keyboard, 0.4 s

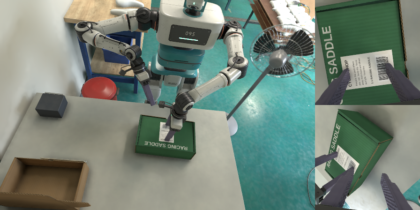R 64 799 590, 40 81 -43, -22 54 81, 60. L 162 870 453, -11 99 -3, 8 4 100, 80. Base. Camera 1781, 10 81 57, 99 -12 0

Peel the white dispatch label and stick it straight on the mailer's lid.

L> d7 r34 w2 x1
